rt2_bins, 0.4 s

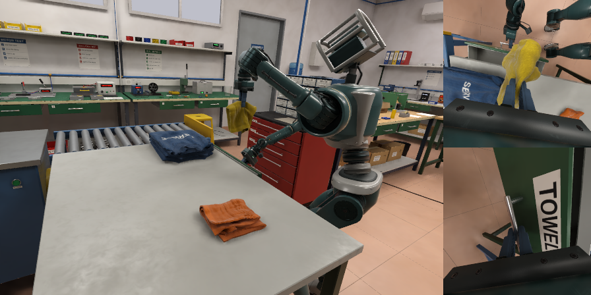R 524 29 689, 25 72 -65, 21 61 76, 9. L 490 101 1082, 0 0 -100, -94 34 0, 9. Base. Camera -223 1138 1274, 59 -74 -33, -77 -64 6

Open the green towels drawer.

0 118 102 129 128 128 128 255 128 128 128 128 128 128 244 128 128 128
